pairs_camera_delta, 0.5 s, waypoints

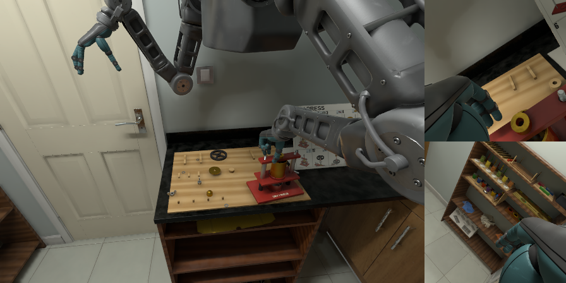R -382 -245 663, 2 86 52, -94 20 -29, 96, tips 15 -12 123, 21 106 124, 4 106 125, -13 107 122. L 216 52 724, 1 86 52, 25 50 -83, 39, tips 15 -20 124, 24 -74 125, 7 -74 125, -10 -40 66. Base. Camera 1465, -2 -86 -51

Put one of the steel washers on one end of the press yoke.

R: position x=+0 y=+0 z=+0 | L: position x=+1 y=-7 z=-9 grip=-1 thumb thumb_x=+0 thumb_y=-1 thumb_z=+0 middle middle_x=+0 middle_y=+1 middle_z=+0 ring ring_x=+0 ring_y=+0 ring_z=+0
